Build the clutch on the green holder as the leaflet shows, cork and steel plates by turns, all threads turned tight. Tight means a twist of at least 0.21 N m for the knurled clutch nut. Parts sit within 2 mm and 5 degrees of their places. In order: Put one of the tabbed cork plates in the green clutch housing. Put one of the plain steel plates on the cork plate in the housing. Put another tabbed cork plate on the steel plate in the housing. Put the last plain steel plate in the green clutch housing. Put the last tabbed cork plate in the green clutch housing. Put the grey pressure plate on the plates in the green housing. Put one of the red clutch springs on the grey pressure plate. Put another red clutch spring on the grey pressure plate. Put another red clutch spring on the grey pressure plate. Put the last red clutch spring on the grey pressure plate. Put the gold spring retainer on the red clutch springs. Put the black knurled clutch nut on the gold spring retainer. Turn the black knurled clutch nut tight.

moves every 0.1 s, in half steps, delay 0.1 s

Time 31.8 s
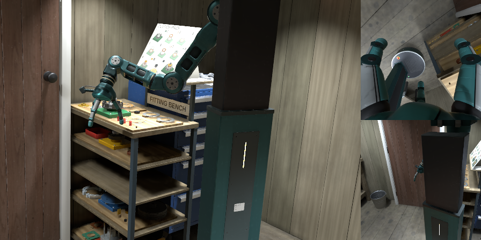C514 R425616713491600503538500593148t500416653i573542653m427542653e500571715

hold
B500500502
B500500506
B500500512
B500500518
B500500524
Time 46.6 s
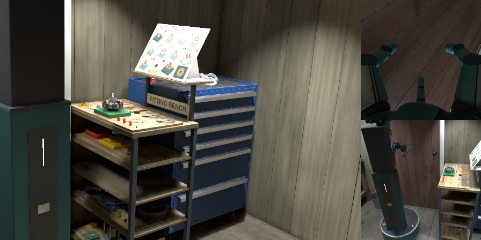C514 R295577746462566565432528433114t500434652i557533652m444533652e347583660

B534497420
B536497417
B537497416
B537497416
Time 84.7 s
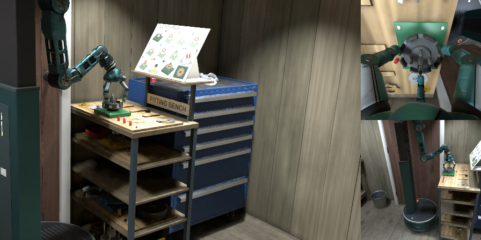C514 R422613811500600500402500479099t500442652i550529652m450529652e369582759

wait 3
R499484514500498500500t500495500i504502500m496503500
R496470532500494500500t500493500i507504500m493504500
R496464562500486500500i506503500
R493470586500480500500m497502500
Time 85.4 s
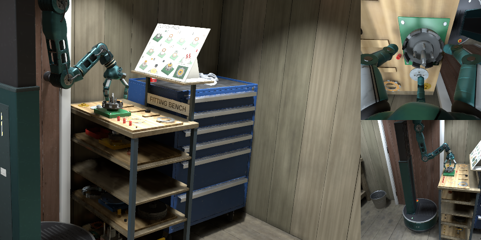C514 R422609815500600500403500477110t500437652i555532652m445532652e370582762

R490488604500478500500
R488510611500476500500
R488526611500476500500
R488536608500476500500
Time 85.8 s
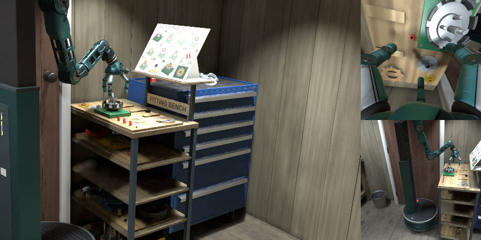C514 R420608837500600499408500461113t500435652i556533652m444533652e376579775

R490542607503478500500
R490542607503478500500
R490542607503476500500
R491540606503476500500
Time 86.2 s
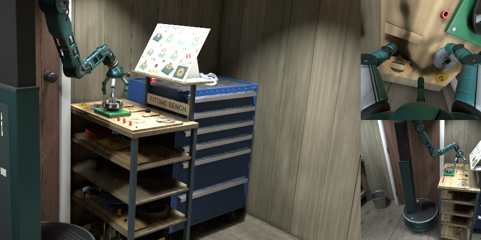C514 R418615856500600499414499448113t500435652i556533652m444533652e378574788

R490538596503480500500
R493532583502484499500
R494526563502486499500
R497518545503490500500
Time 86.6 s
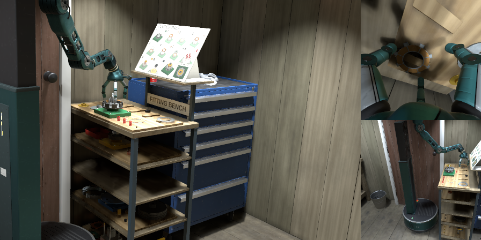C514 R416623878500600498424499435113t500435652i556533652m444533652e381564803

R498512525503494500500
R501504513
R501502504
hold
